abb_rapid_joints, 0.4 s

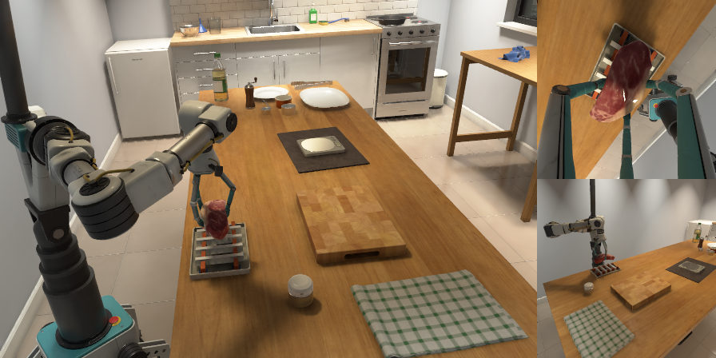R joints 85 105 -67 123 -81 98 56, 310 -445 133, 0 1 -100, -80 60 0, 68, tips 0 -44 201, 33 21 201, -33 20 202. Torso joints 260. Base. Camera -249 -1320 783, 59 66 -47, 73 -69 -4
MoveAbsJ [84.7,104.9,-66.8,122.7,-81.3,98.2,55.8], vmax, fine, tool0;
g_MoveTo 67.8;
Set_thumb [0.0,-44.2,200.6];
Set_index [32.5,20.7,201.2];
Set_middle [-32.5,19.8,201.6];
Set_torso [259.9];
Set_base [0.0,0.0,0.0];

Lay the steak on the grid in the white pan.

MoveAbsJ [84.8,105.1,-66.8,122.5,-81.3,98.2,55.4], vmax, fine, tool0;
g_MoveTo 52.8;
Set_thumb [0.0,-36.4,199.9];
Set_index [23.8,13.9,199.8];
Set_middle [-24.0,13.7,200.1];
Set_base [0.8,1.1,0.0];
